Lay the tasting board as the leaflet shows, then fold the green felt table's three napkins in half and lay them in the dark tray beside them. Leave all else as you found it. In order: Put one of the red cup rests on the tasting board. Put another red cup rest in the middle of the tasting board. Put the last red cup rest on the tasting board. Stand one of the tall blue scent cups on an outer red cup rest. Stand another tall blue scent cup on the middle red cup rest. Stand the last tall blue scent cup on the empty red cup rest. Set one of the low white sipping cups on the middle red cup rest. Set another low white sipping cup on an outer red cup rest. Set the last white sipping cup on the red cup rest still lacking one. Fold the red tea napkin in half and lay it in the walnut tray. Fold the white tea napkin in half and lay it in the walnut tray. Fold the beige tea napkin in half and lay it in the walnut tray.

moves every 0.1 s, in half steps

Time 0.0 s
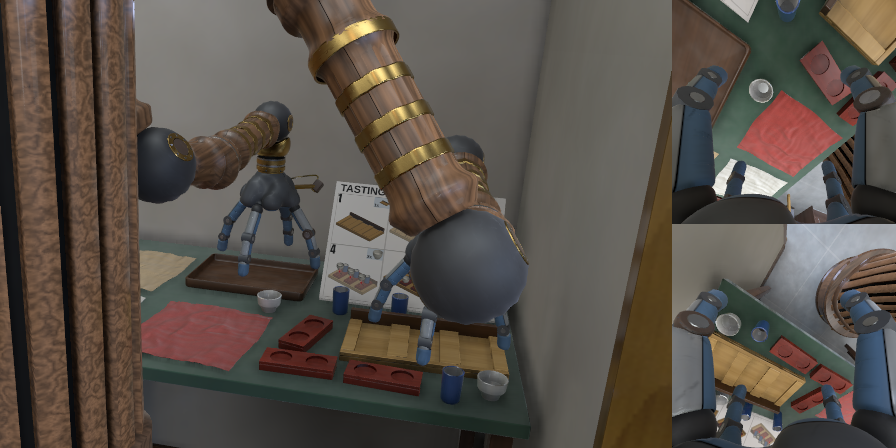C517 R551617493500600500406500535195t500390679i609500679m500609679r391500679e534553390 L471617572500600500594500465196t500610679i610500679m500390679r390500679e438552473

R497498500 L497498500
R496498501500498500500t500506500i494500500m500494500r506500500
R494498502500494500500t500512500i489500500m500489500r511500500
R491498505500490500500t500511500i489500500m500489500r511500500
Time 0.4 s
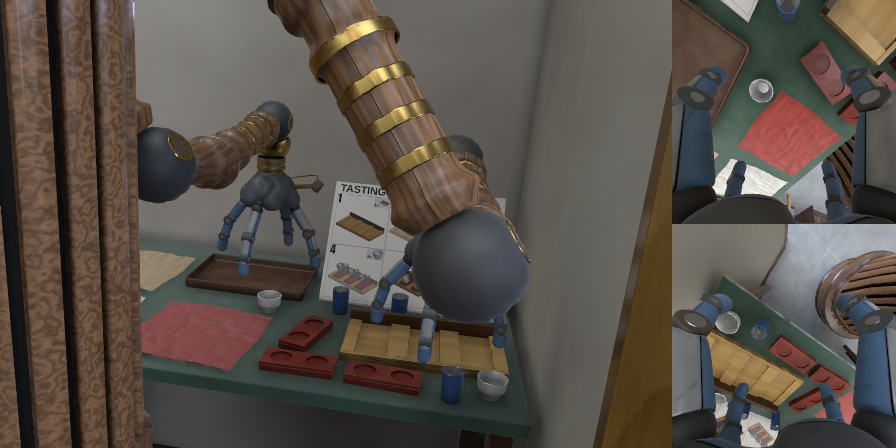C517 R550617493500600500405500532181t500400679i601500679m500601679r399500679e534553390 L471617572499600500594500465196t500610679i610500679m500390679r390500679e438552473

R486498508500486500500t500508500i489500500m500489500r511500500
R484498513500482500500t500506500i489500500m500489500r511500500
R483498517500480500500t500505500i489500500m500489500r511500500
R481498518502478499500t500506500i489500500m500489500r511500500
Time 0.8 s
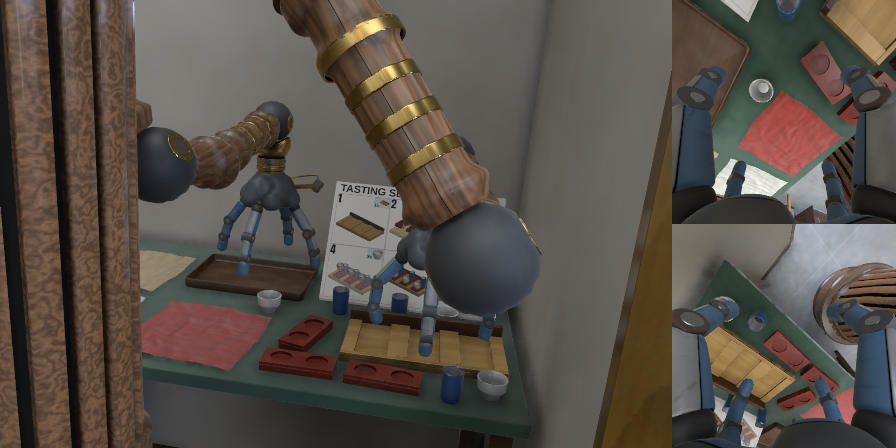C517 R547617497500600500402500518160t500408679i587500679m500587679r413500679e538552393 L471617572500600500594500465196t500610679i610500679m500390679r390500679e438552473

R480498516502476499500t500507500i489500500m500489500r511500500
R480498516500476500500t500508500i489500500m500489500r511500500
R481498518500476500500t500508500i489500500m500489500r511500500
R481498518500476500500t500508500i489500500m500489500r511500500
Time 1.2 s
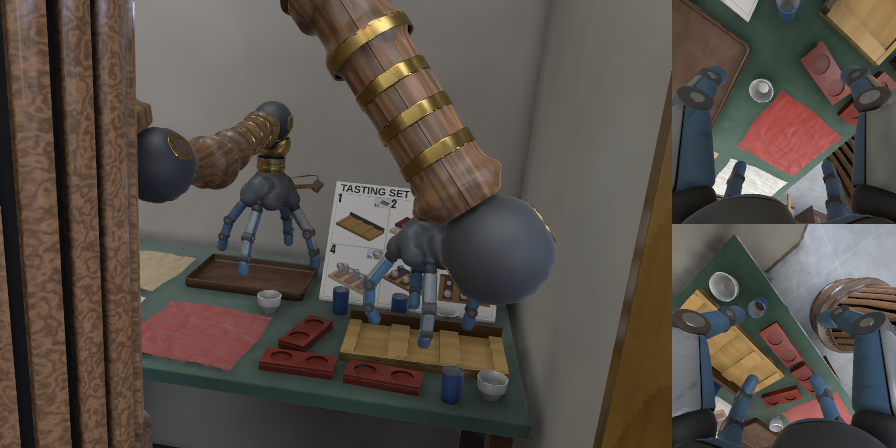C517 R543617501500600500400500500137t500418679i574500679m500574679r426500679e542551396 L471617572500600500594500465196t500610679i610500679m500390679r390500679e438552473

R480498516500478500500t500509500i490500500m500490500r510500500
R480498516500478500500t500509500i495500500m500495500r505500500
R480498516500476500500t500509500i496500500m500496500r504500500
R480498516502476499500t500509500
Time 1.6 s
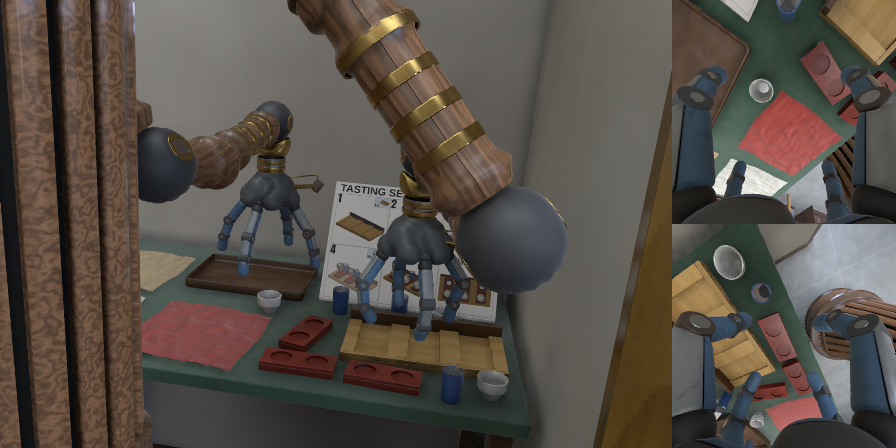C517 R540617504500600499402500482118t500429679i567500679m500567679r433500679e546549400 L471617572500600500594500465196t500610679i610500679m500390679r390500679e438552473

R481498518502476499500t500506499i487500498m500487498r513500498
R481498518501476502500t500501500i499500500m500499500r501500500
R483498517501478502500t500501500i502500500m500502500r498500500
R481498515500478500500t500501500
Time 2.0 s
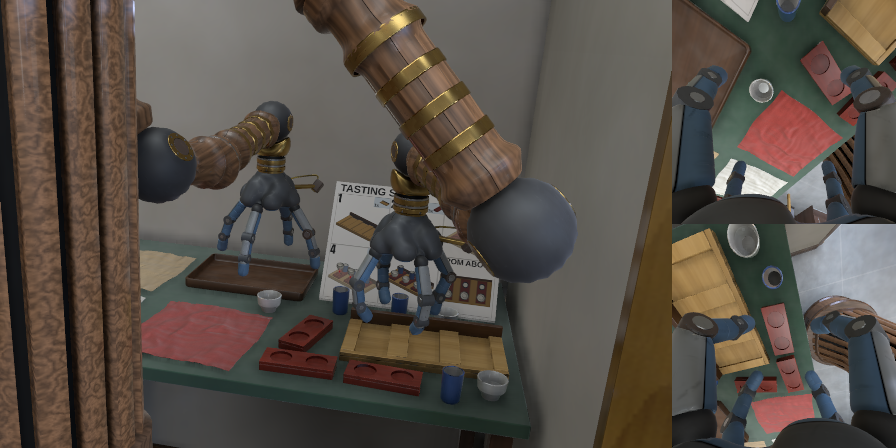C517 R536617508500600500406500465111t500433679i564500679m500564679r436500679e550548405 L471617572499600500594500465196t500610679i610500679m500390679r390500679e438552473

R480498516500476500500
R481498515500478500500
R483498514500482500500
R488498510502486499500
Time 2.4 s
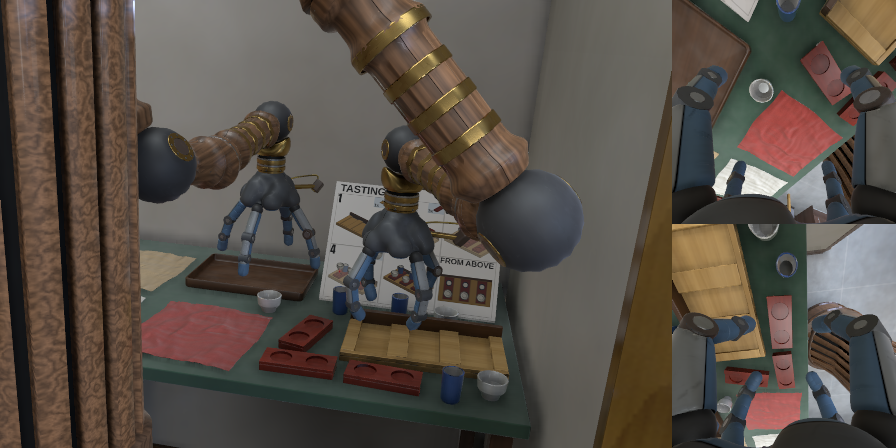C517 R532617512500600500413500451112t500434679i565500679m500565679r435500679e553546410 L471617572500600500594500465196t500610679i610500679m500390679r390500679e438552473

R492498506502490499500
R494498502500494500500
R496498501
hold
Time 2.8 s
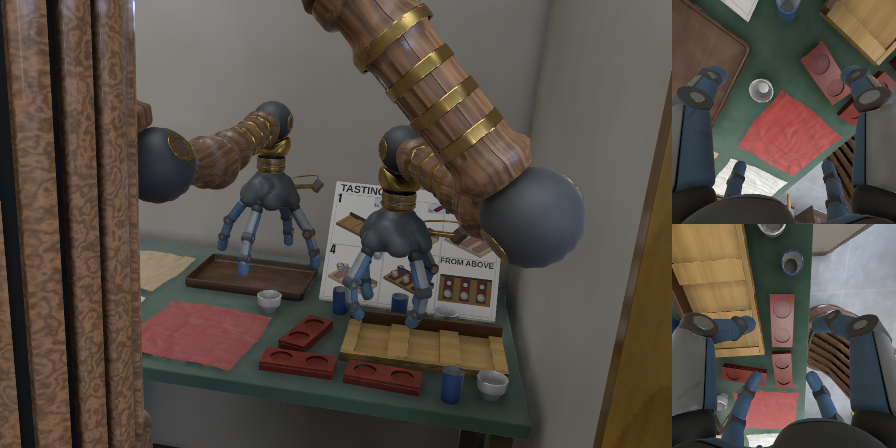C517 R532617513500600500415500447112t500434679i565500679m500565679r435500679e554546411 L471617572500600500594500465196t500610679i610500679m500390679r390500679e438552473

hold
hold
hold
R496498498
R495496497
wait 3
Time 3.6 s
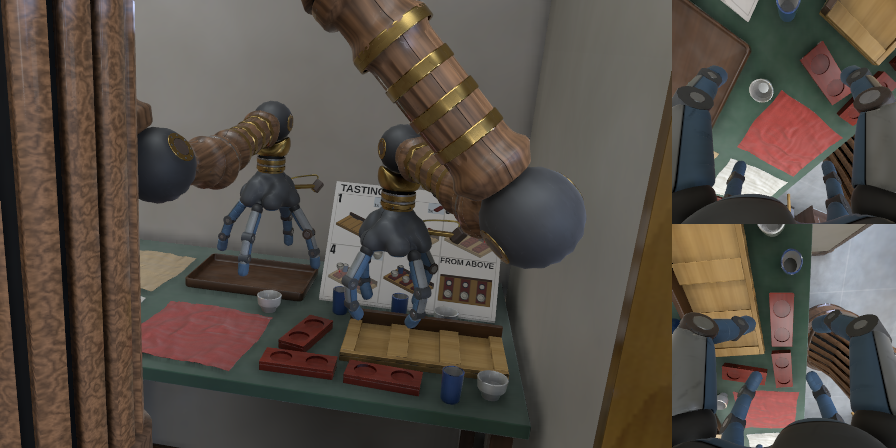C517 R532617512500600500415500448112t500434679i565500679m500565679r435500679e554546411 L471617572500600500594500465196t500610679i610500679m500390679r390500679e438552473

Re486512498
Re463530496
Re449542494
Re445544495
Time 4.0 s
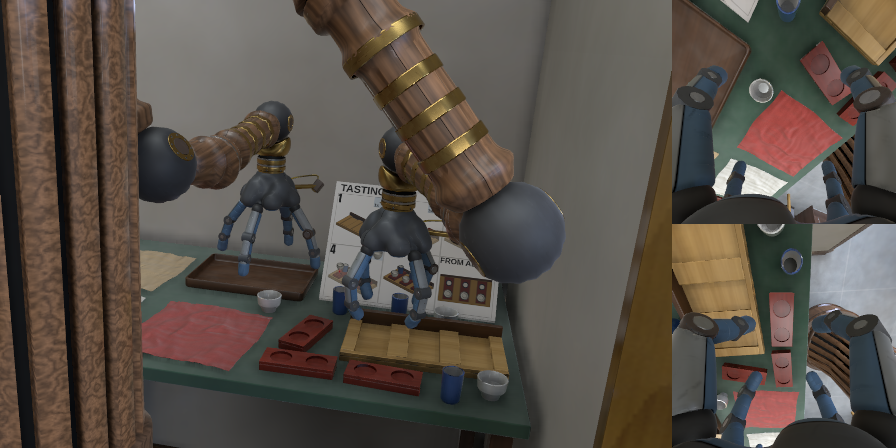C517 R532617512500600500415500447112t500434679i565500679m500565679r435500679e547551410 L471617572500600500594500465196t500610679i610500679m500390679r390500679e438552473

Re445540498
Re446538503
R497500500e447536504
Re445536505
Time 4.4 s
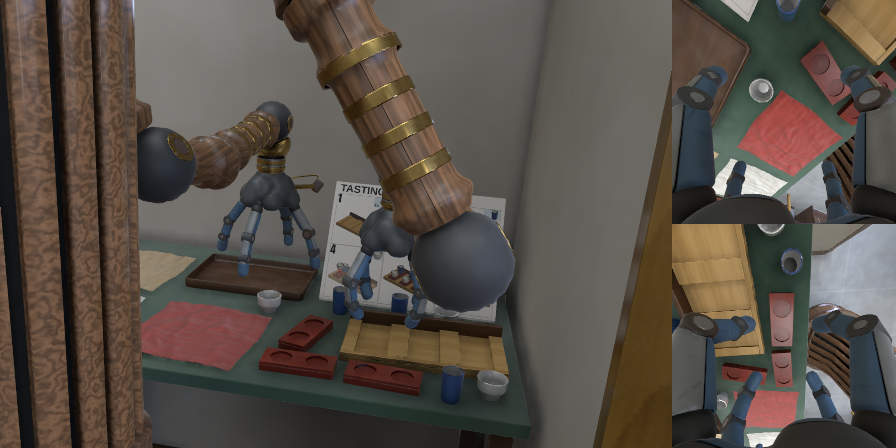C517 R532617512500600500415500447112t500434679i565500679m500565679r435500679e535560409 L471617572500600500594500465196t500610679i610500679m500390679r390500679e438552473

Re444534507
Re459524507
hold
hold
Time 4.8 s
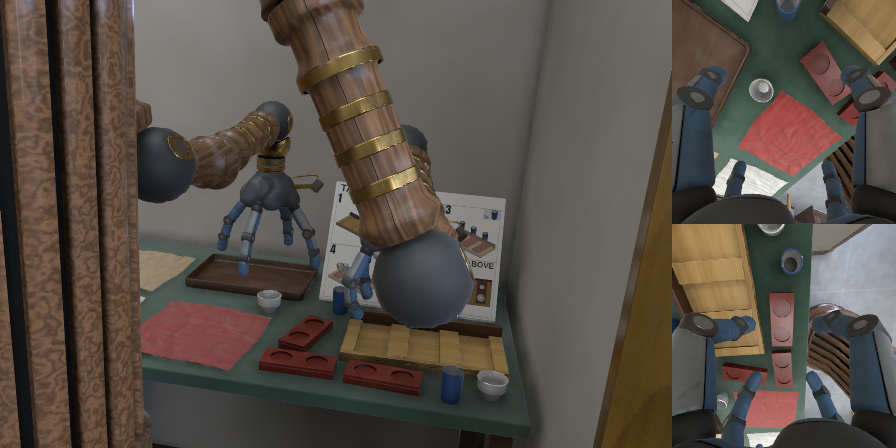C517 R531617512500600500415500447112t500434679i565500679m500565679r435500679e527564410 L471617572500600500594500465196t500610679i610500679m500390679r390500679e438552473

hold
L497500497
R497508500e498512501 L497510497e501510502
R496524498e498528501 L497524500e503524503
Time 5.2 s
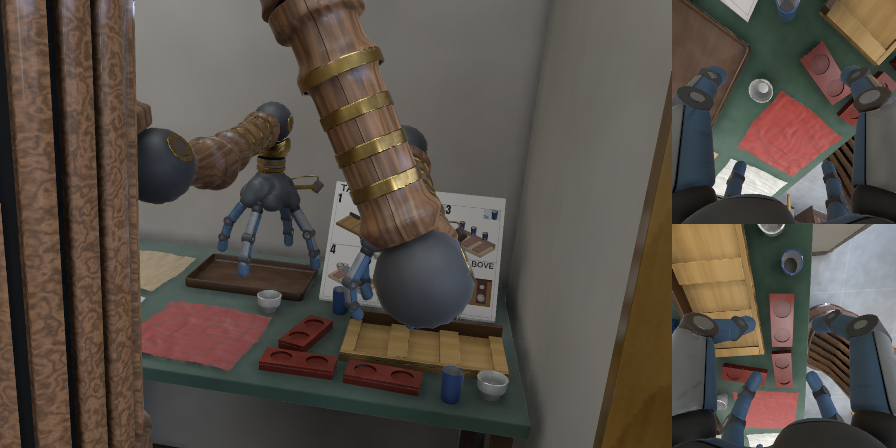C517 R532618512500600500415500447112t500434679i565500679m500565679r435500679e527565410 L471618572500600500594500465196t500610679i610500679m500390679r390500679e438553473

R496540498e498540501 L497540500e503538503
R499548498e500542500 L497548500e500542503
R500548500e500542500 L497550500e500542503
R499542498e501540502 L499542498e500540503
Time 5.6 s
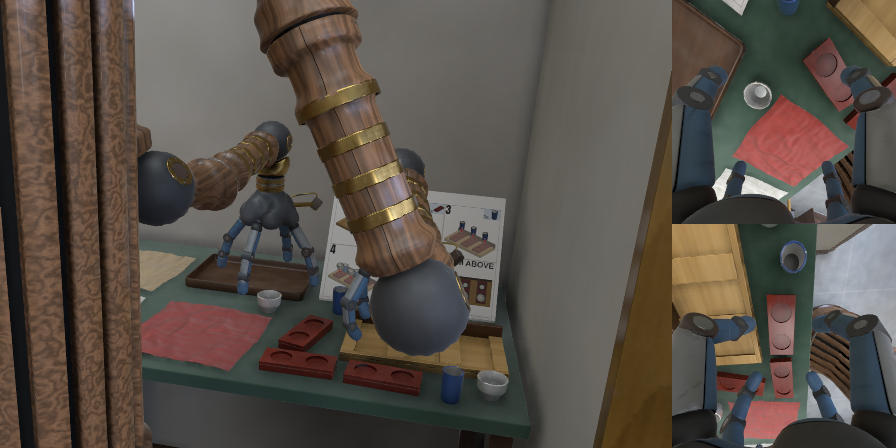C517 R532628512500600500415500447112t500434679i565500679m500565679r435500679e527574410 L471628572499600500594501465196t500610679i610500679m500390679r390500679e438561473

R496538498e501540502 L497538497e501540502
R497536500e500542503 L496536498e501540502
R497530500e500542503 L497530500e504538502
R497516500e501532504 L497516500e507526502
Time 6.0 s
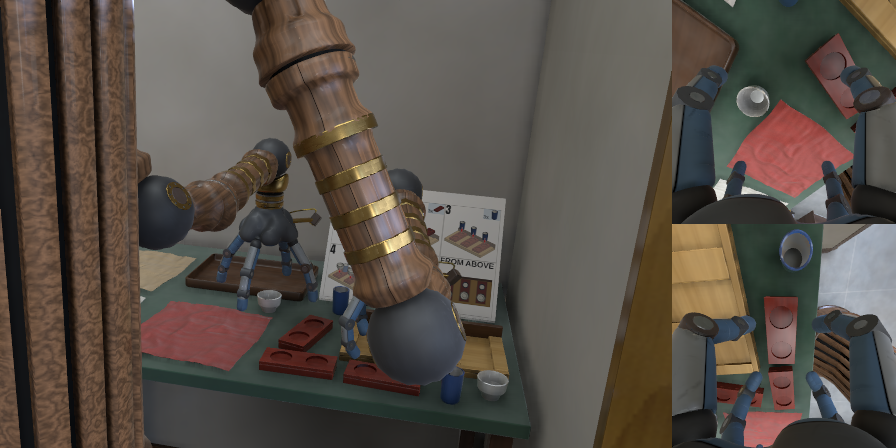C517 R531637512500600500415500448112t500434679i565500679m500565679r435500679e527583410 L471637572500600500594500465196t500610679i610500679m500390679r390500679e438570473

hold
L499498498
hold
hold
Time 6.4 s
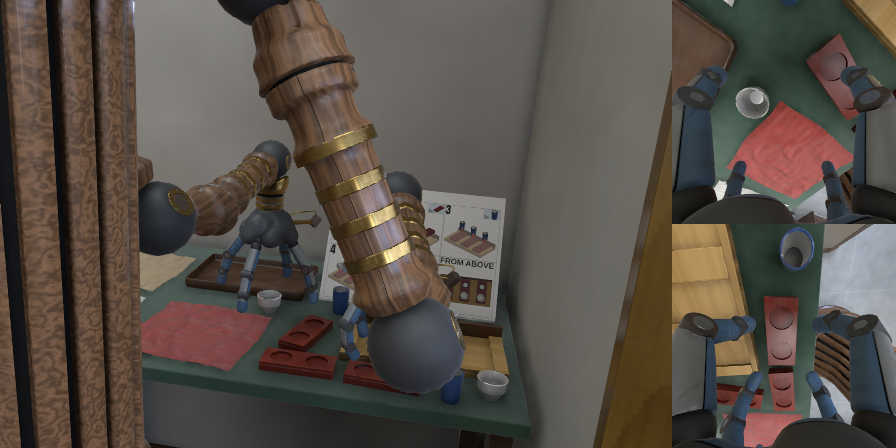C517 R531637513500600500415500448112t500434679i565500679m500565679r435500679e527585410 L471637572500600500594500465196t500610679i610500679m500390679r390500679e438572473

Rt500501500i499500500m500499500r501500500
R499500498t500505500i496500500m500496500r504500500
R499504498
R499508498t500505499i492500499m500492499r508500499
R497508500t500501500i499500500m500499500r501500500
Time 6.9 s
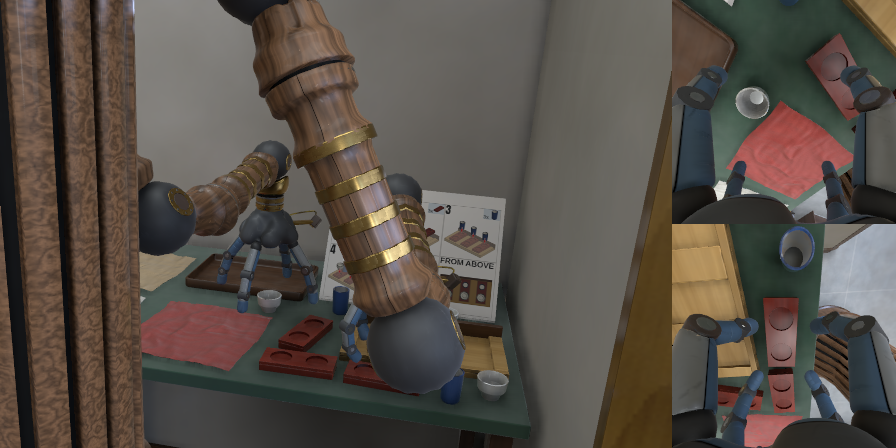C517 R532638512500600500415500448102t500439679i561500679m500561679r439500679e527585410 L471637572500600500594500465196t500610679i610500679m500390679r390500679e438572473

R498508501i500500501m500500501r500500501
R498510501i502500500m500502500r498500500
R499510498
R499510498t500501500
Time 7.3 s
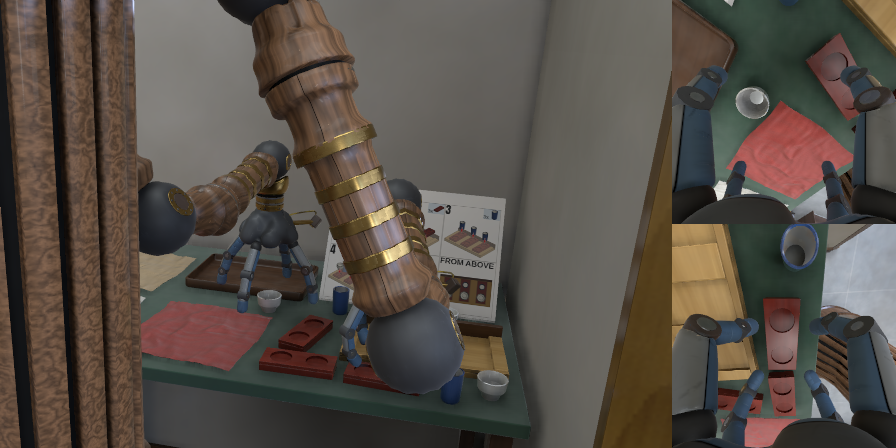C517 R532641513500600500415500447103t500439679i561500679m500561679r439500679e527585410 L471637572500600500594500465196t500610679i610500679m500390679r390500679e438572473

R500510500
R498510501
R497508500
R497508500
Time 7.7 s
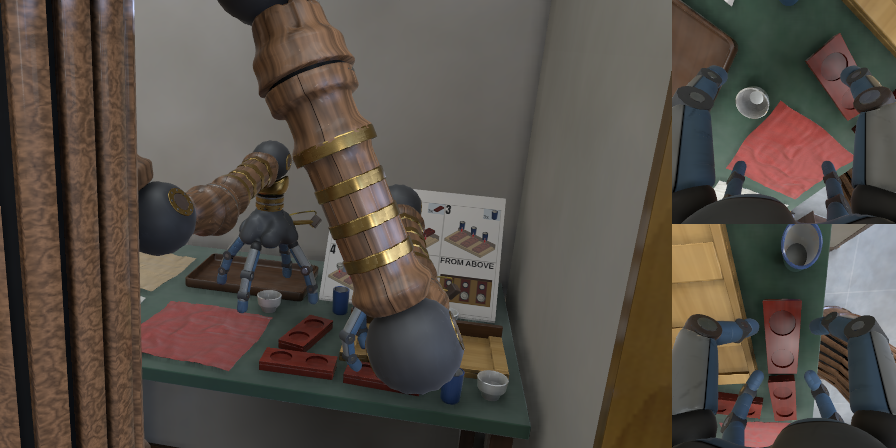C517 R532643513500600500415500448102t500439679i561500678m500561678r439500678e527585410 L471637572500600500594500465196t500610679i610500679m500390679r390500679e438572473

R499510498
R497510500
R497510500
R498510501
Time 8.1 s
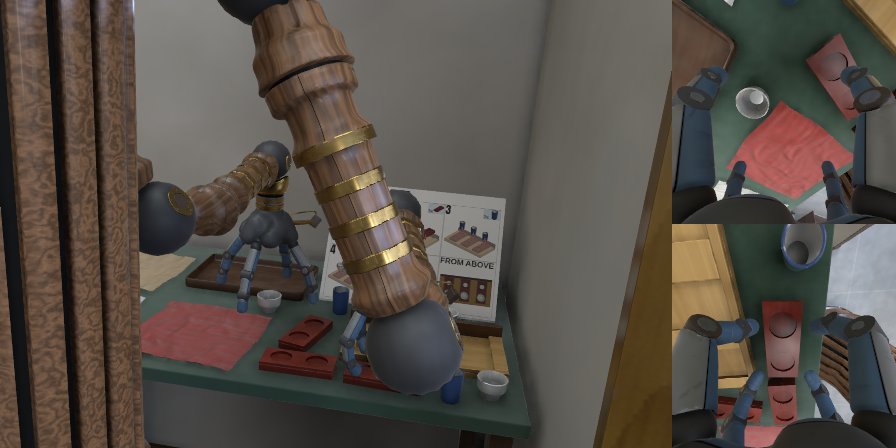C517 R532646513500600500415500448102t500439679i561500678m500561678r439500678e527585410 L471637572500600500594500465196t500610679i610500679m500390679r390500679e438572473

R500508500
R499508498
R499510498
R497510500
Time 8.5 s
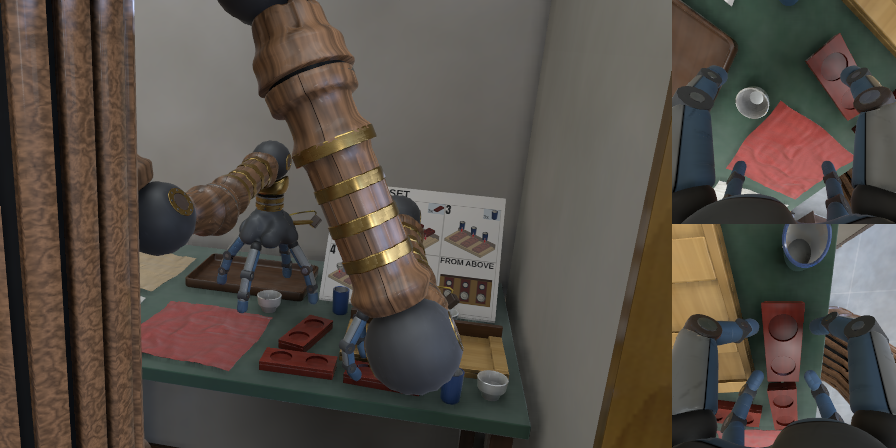C517 R532648513500600500415500447102t500439679i561500678m500561678r439500678e526585410 L471637572500600500594500465196t500610679i610500679m500390679r390500679e438572473

R497510500
R497510500
R499508498
R499508498
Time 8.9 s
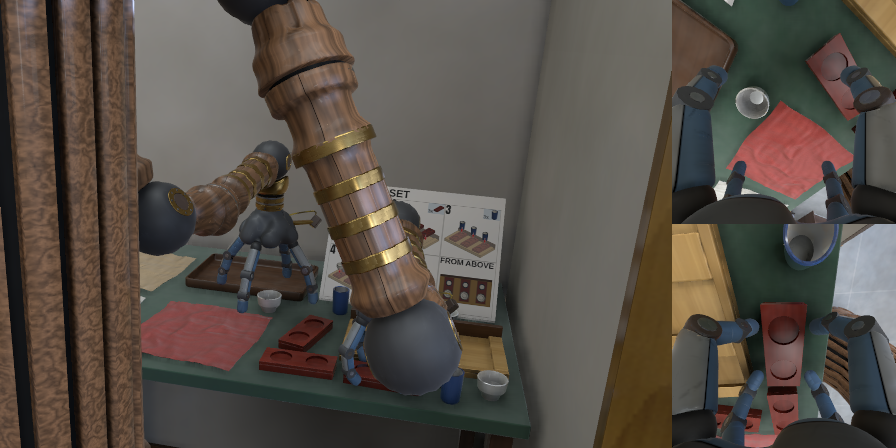C517 R532651513500600500415500448102t500439679i561500678m500561678r439500678e526585410 L471637572500600500594500465196t500610679i610500679m500390679r390500679e438572473

R499508498
R496508498
hold
R499500498
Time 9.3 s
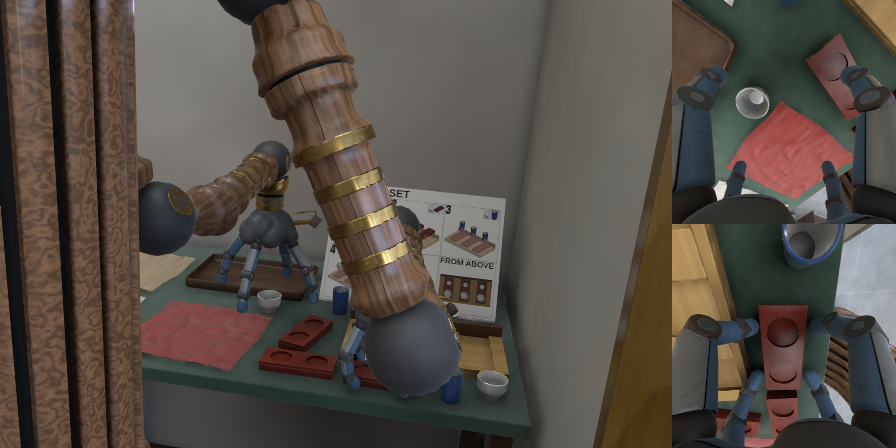C517 R532652513500600500415500447102t500439679i561500678m500561678r439500678e526585409 L471637572500600500594500465196t500610679i610500679m500390679r390500679e438572473

hold
hold
Rt500501500i499500500m500499500
Rt500507500i494500500m500494500r506500500
Rt500512500i489500500m500489500r511500500
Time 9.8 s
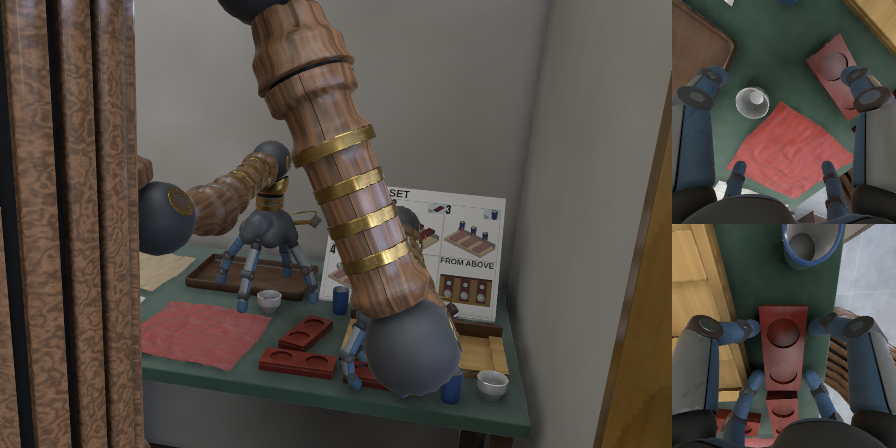C517 R532652513500600500415500447095t500444679i558500679m500558679r442500678e526585409 L471637572500600500594500465196t500610679i610500679m500390679r390500679e438572473

Rt500512500i489500500m500489500r511500500
Rt500499500i489500500m500489500r511500500
Rt500501500i498499500m500499500r501500500
R497500500t500507498i492498498m499493498r507501498
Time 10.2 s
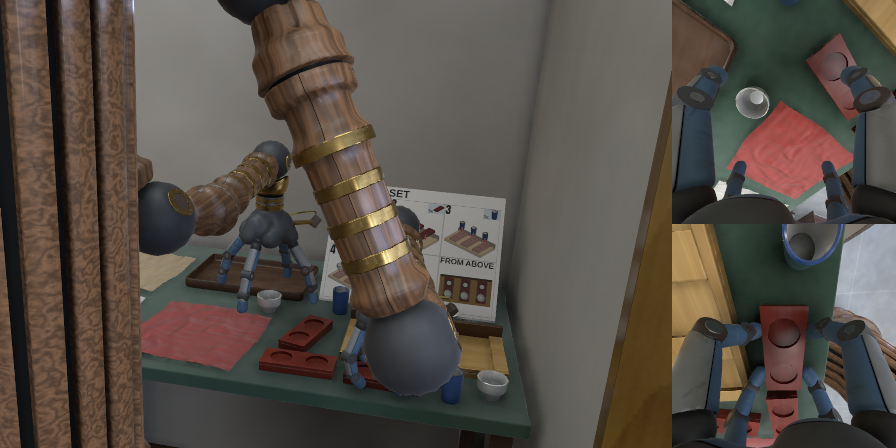C517 R532652513500600500415500448084t500447679i552501679m501551679r448499679e526585409 L471637572500600500594500465196t500610679i610500679m500390679r390500679e438572473

Rt500514496i487498496m498488496r513502496
Rt500514496i484497495m498484495r516502495
Rm497485495
Ri485494495r513504496
Ri485493495
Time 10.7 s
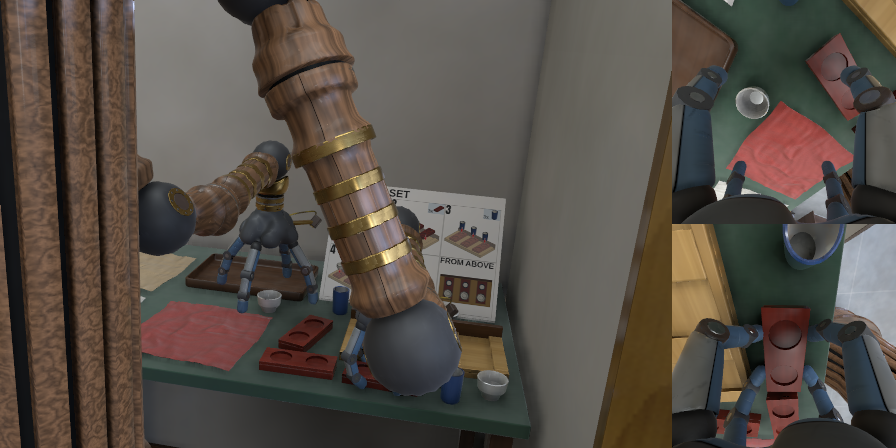C517 R532653513500600500415500447078t500451678i550503678m502549678r452497678e526585410 L471637572500600500594500465196t500610679i610500679m500390679r390500679e438572473

Ri485492495m495486496r512505496
hold
Ri485491495r512506496
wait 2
Ri485490495m494486496r512507496
hold
Ri485489495m493486496r512508496
hold
Ri485488495r512509496
R497492500
R497486500
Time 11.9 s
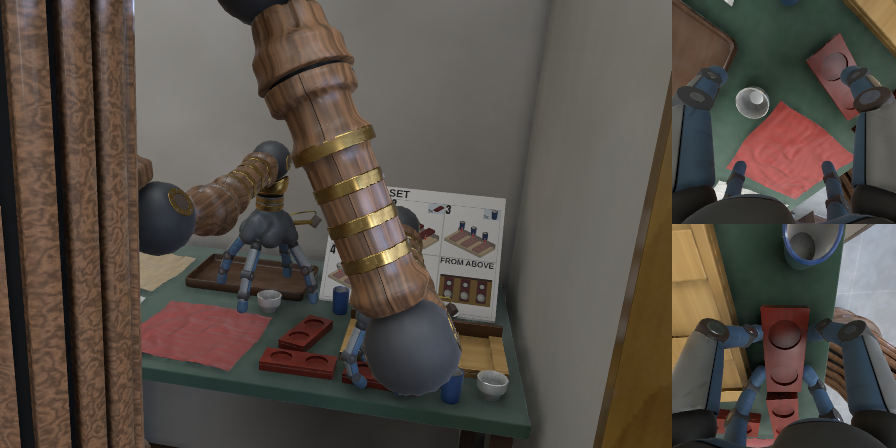C517 R532652513500600500415500448079t500451679i550502678m502549678r452498678e526585410 L471637572500600500594500465196t500610679i610500679m500390679r390500679e438572473

R499478498m492487496r512509496
R497470497
R497460497
R497452500m491486496r512510496
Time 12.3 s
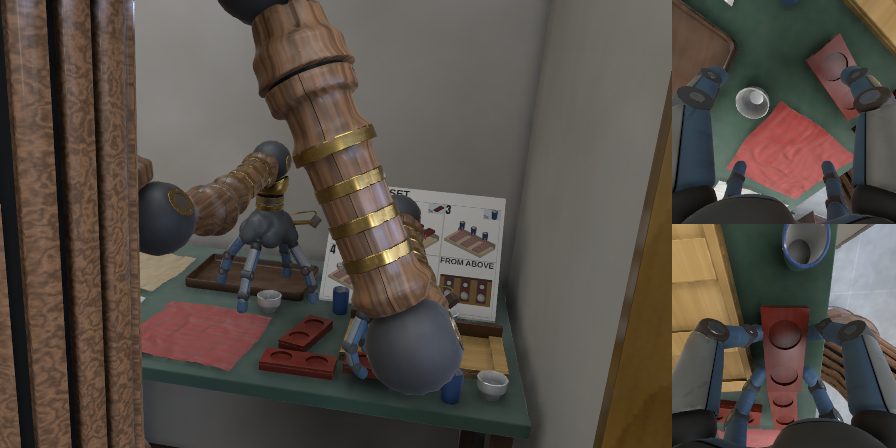C517 R532646513500600500415500447079t500451679i550502678m502549678r452498678e527585410 L471637572500600500594500465196t500610679i610500679m500390679r390500679e438572473

R505452503
R512458508
R517470509500508500500
R516482507500518500500m490486496r512511496
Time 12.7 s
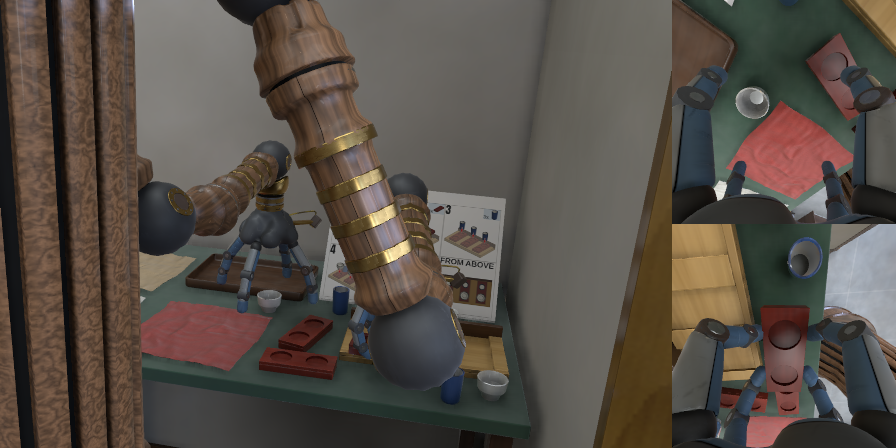C517 R535638515500600500414500449079t500451679i550502678m502549678r451498678e527585412 L471637572500600500594500465196t500610679i610500679m500390679r390500679e438572473

R515490509500526500500
R519494511500528500500
R523496512502528499500
R527498514502528499500m489486495
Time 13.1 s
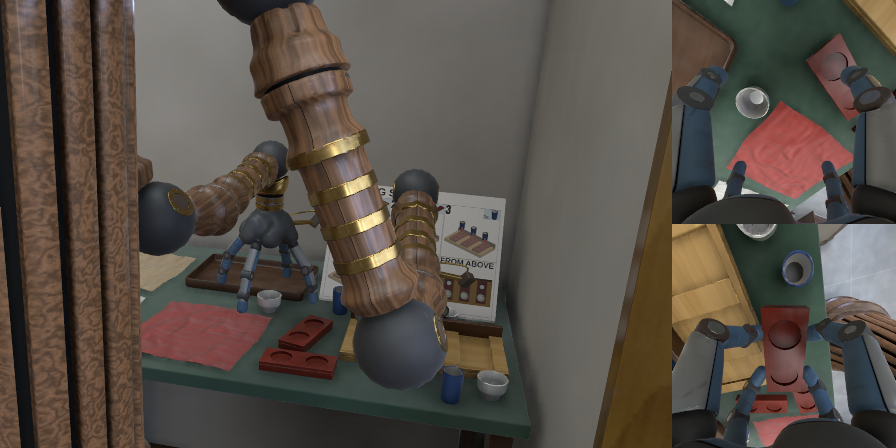C517 R540636517500600500405500468079t500451679i550502678m502549678r451499678e523588417 L471637572500600500594500465196t500610679i610500679m500390679r390500679e438572473

R529498517500528500500
R529498517499528498500
R528498516500528497500e483510534
R530498515502528499500
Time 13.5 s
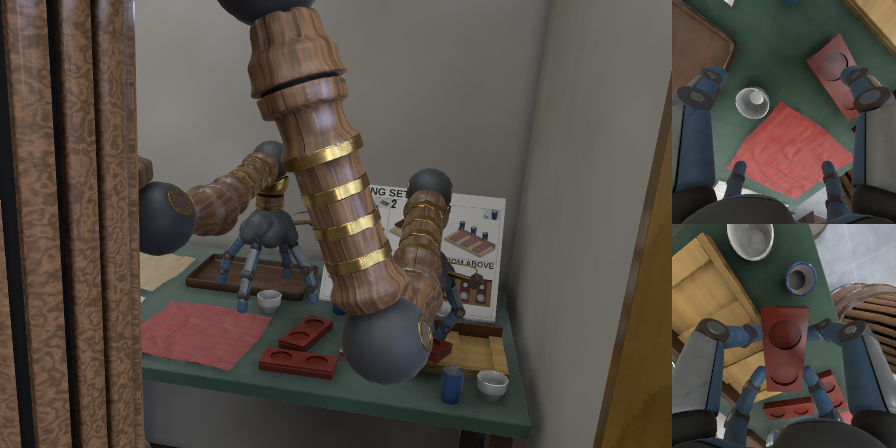C517 R547637521500600500401500489079t500451679i550502678m502549678r451499678e520590424 L471637572499600500594500465196t500610679i610500679m500390679r390500679e438572473

R528496516502528499500
R530496515500528497500
R528498516499528498500e520494522
R528498516500528500500e537486514
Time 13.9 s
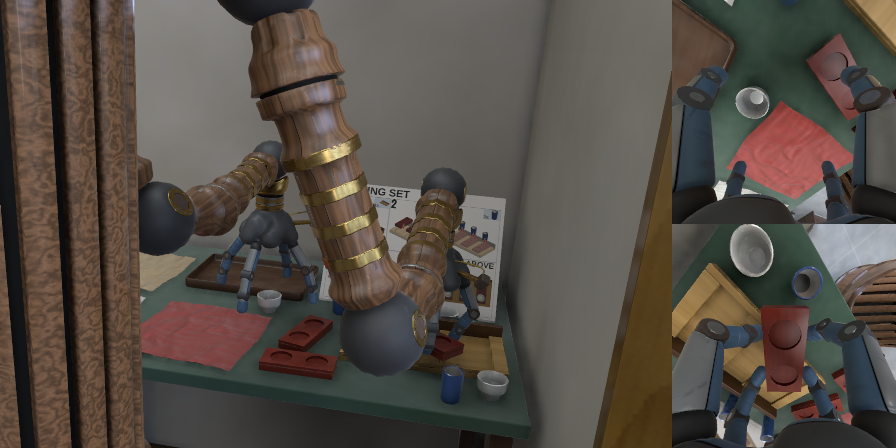C517 R553637525499600500401499511079t500451679i550502678m502549678r451499678e521590429 L471637572500600500594500465196t500610679i610500679m500390679r390500679e438572473

R531496516502526499500e547480508
R531496516502526499500e549476507
R528498516502528499500e549476507
R530496515502528499500e547476508
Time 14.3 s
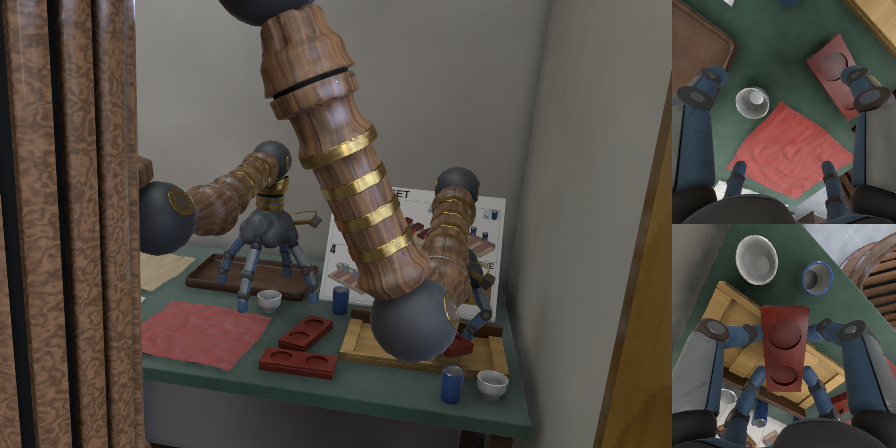C517 R560637529500600500405500531079t500451679i550502678m502549678r451499678e531586431 L471637572500600500594500465196t500610679i610500679m500390679r390500679e438572473

R531496516502528499500e546474509
R531496516502528499500e544472511
R528498516502528499500e544472511
R528498516501528502500e543472512
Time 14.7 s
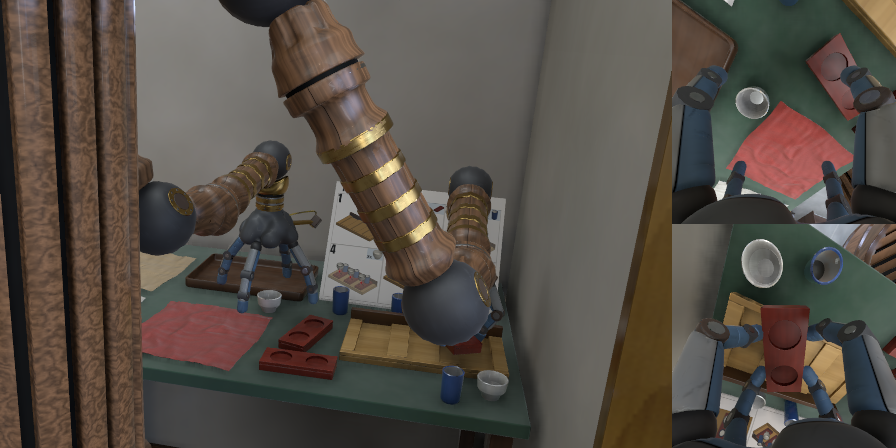C517 R567637533500600500414500551079t500451679i550502678m502549678r451499678e540580433 L471637572500600500594500465196t500610679i610500679m500390679r390500679e438572473

R528496516501528502500e541472513
R531494516502528499500e541470513
R531496516502526499500e541470513
R530496515500526500500e540468514
